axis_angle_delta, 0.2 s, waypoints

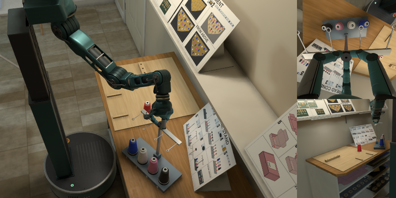R 426 -458 324, 1 1 -100, 12 99 1, 22, tips 0 -20 152, 17 10 151, -17 10 152. Base. Camera 90 -1262 1440, 21 64 -74, 96 -28 4

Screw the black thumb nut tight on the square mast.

position: 0.0 -0.1 0.1; rotation: -0.01 0.02 -1.00 19.5; gripper: 0.7; thumb: 0.0 2.0 -1.1; index: -2.5 -1.4 -1.6; middle: 2.6 -1.6 -1.8
